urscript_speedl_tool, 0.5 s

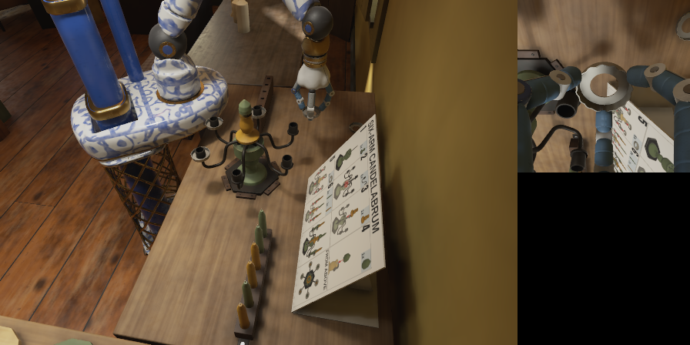R 123 600 816, 0 100 1, 76 0 -65, 47, tips 0 -31 146, 28 16 146, -26 16 146. Base. Camera 1551, -4 72 69, 100 5 0

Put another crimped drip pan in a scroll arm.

speedl(in_tool([-0.153, -0.006, 0.002, 0.00, 0.00, 0.00]), a=5)
rq_move(197)
set_thumb([0.000, 0.000, 0.000])
set_index([-0.002, 0.002, -0.001])
set_middle([-0.001, 0.000, 0.002])
set_base([0.000, 0.000, 0.000])
